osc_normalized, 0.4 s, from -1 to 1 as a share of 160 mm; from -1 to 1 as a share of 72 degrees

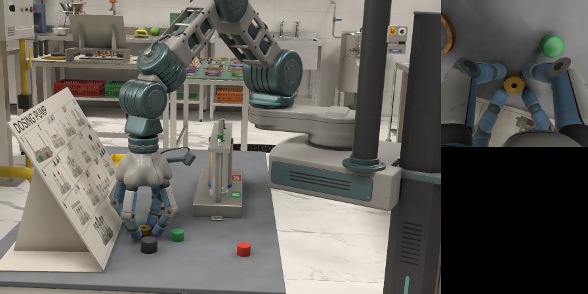R 293 456 20, 0 0 -100, -16 99 0, 40, tips 0 -29 157, 29 0 158, 0 29 158, -29 0 157. Base. Camera -407 1343 463, 49 -84 -24, -86 -51 3

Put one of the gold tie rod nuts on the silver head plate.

[0.000, -0.001, -0.004, 0.000, 0.000, 0.000, 0.63, 0.000, 0.035, -0.004, -0.029, 0.000, -0.001, 0.000, -0.033, -0.002, 0.035, 0.000, -0.001, 0.000, 0.000, 0.000]
